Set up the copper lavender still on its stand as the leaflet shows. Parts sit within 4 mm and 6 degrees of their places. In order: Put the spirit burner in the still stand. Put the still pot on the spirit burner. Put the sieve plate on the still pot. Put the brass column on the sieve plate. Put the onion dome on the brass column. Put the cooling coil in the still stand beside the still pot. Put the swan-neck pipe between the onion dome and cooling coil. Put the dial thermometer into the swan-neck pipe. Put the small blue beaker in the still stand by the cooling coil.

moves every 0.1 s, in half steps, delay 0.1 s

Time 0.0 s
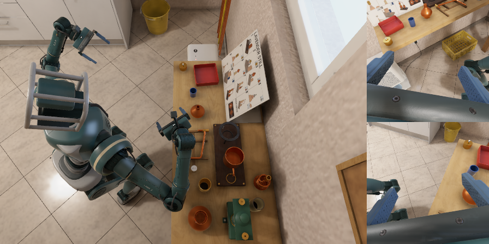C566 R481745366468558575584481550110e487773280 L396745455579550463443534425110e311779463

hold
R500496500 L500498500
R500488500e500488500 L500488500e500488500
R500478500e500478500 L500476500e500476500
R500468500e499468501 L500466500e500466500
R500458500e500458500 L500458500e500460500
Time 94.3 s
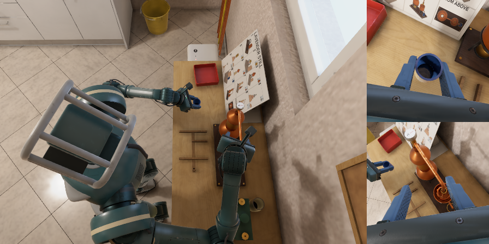C566 R546707325526575561592500462060e525719239 L516776397570569519525500403039e409757408

L499492487500498503500e551370602
L494494494e545392571
L496492490499498501500e542420542
L501490479e548434528
L503488477e554432523
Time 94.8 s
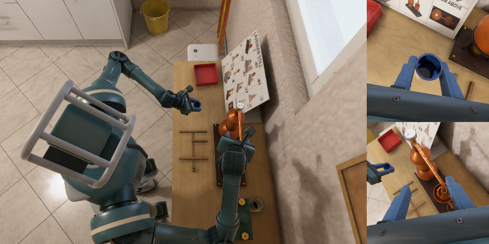C566 R546707325526575561592500462060e525719239 L516774392569570518526500403039e420730430

L504490476e559430517
L501490476500498500500e562428511
L501490479e552444504
L500490480e535470499
L500492477
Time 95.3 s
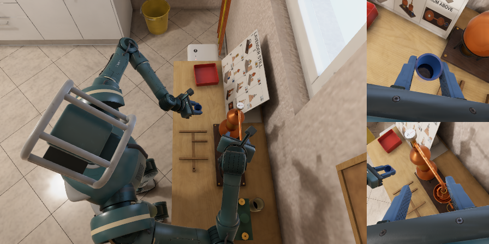C566 R546707325526575561592500461060e525719239 L517771386569570519526500404039e435713434

L503492475501500499500
L504488465
L507476434
L510464405
L511460393e609512448
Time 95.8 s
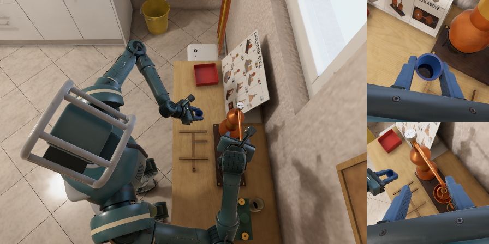C566 R546707325526575561592500462060e525719239 L518767374569570519526500404039e444714431

L511458393
L511460393
L513466391e606494411
L518476391e606464402
L525492392e597446394
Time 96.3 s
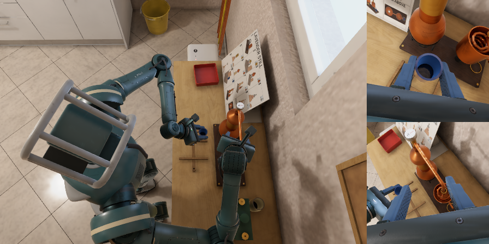C566 R546707325526575561592500461060e525719239 L521757346569570519526500404039e472716413

L535514397e580450391
L541536405e564456391
L545556418e544484405
L548570429e527520417
L548580438
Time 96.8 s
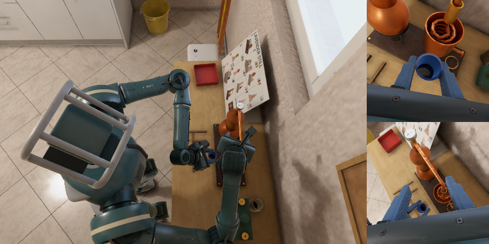C566 R546707325526575561592500462060e525719239 L531765321569570520527501404039e492706385

L548584441499502499500
L547580445
L541572450
L531554463
L518536476
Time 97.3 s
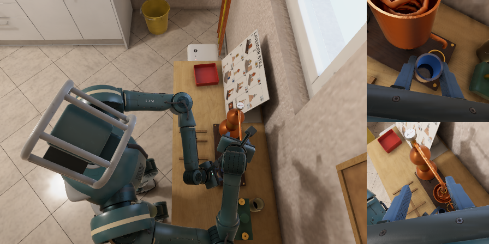C566 R546707325526575561592500461060e525719239 L543785306569570519527500404039e494718367

L510518490
hold
hold
hold
L500500500
L504504499
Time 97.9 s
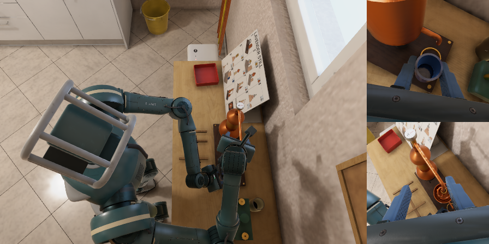C566 R546707325526575561592500462060e525719239 L544788304569570519526500403039e493721363

L513512496
L525516494499502501500
L537514500
L540510506499502501500
L535508507
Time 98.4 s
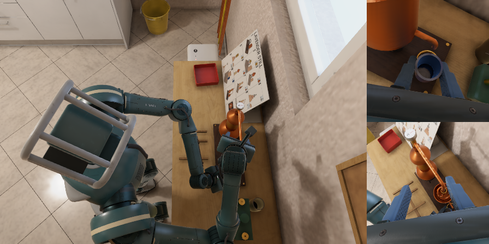C566 R546707325526575561592500462060e525719239 L549791304569570518525500403039e493723361

L527508507
L516512504
L504514501
L499510499
hold
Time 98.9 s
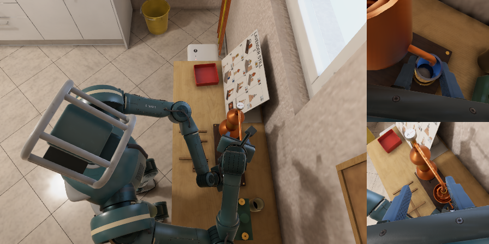C566 R546707325526575561592500462060e525719239 L555794305569571517525499403039e493724360

hold
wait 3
L500500503
hold
hold
hold
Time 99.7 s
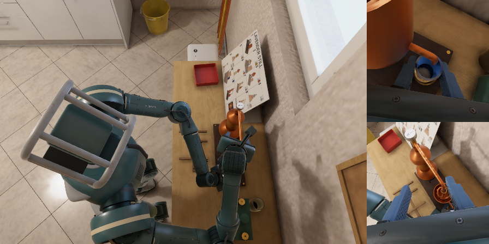C566 R546707325526575561592500462060e525719239 L555795305569571517525499403039e492724360

L500502500500500500514
hold
hold
hold
L499496499
L489488497
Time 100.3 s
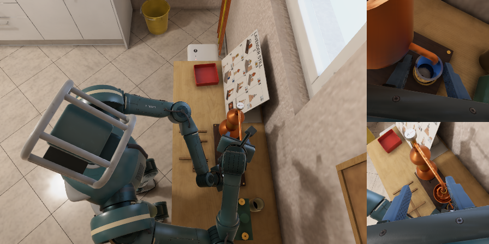C566 R546707325526575561592500462060e525719239 L555795305569571517525499403053e492724360

L477476494e507482504
L465464490
L459456487500500500527
L456450487
L456442487
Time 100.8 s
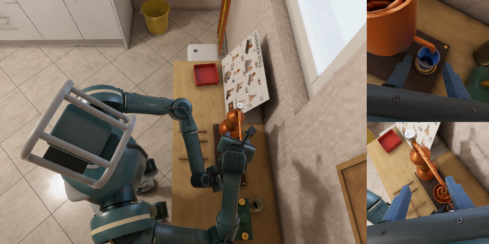C566 R546707325526575561592500462060e525719239 L548788303569571517525499403056e494720362

L450432485
L449424483
L452426483
L458434486
L469452489
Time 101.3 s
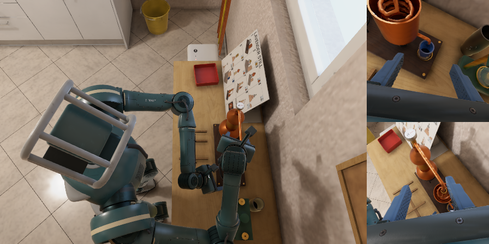C566 R546707325526575561592500462060e525719239 L536770300569571517525499403080e495712364

L480468494
L492486497
hold
L500500500
hold
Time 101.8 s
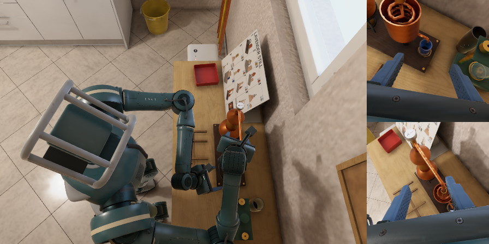C566 R546707325526575561592500462060e525719239 L531763298569571517525499403080e496709363

hold
hold
hold
hold
hold
